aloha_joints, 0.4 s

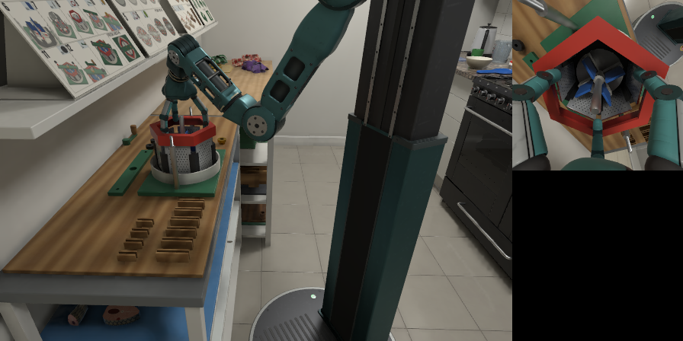R joints 47 22 110 -25 -95 -152, 347 -362 173, 1 -7 -100, -8 99 -7, 121, tips 0 -68 152, 60 35 155, -59 34 154. Torso joints 737. Base. Camera 525 600 527, -35 -81 -47, -92 40 0
[0.817, 0.387, 1.920, -0.444, -1.651, -2.660, 0.82, 0.000, -0.068, 0.152, 0.060, 0.035, 0.155, -0.059, 0.034, 0.154, 0.737, 0.000, 0.000, 0.000]

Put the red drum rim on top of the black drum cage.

[0.818, 0.379, 1.911, -0.443, -1.634, -2.653, 1.00, 0.000, -0.096, 0.144, 0.102, 0.058, 0.130, -0.101, 0.058, 0.129, 0.737, 0.000, 0.000, 0.000]
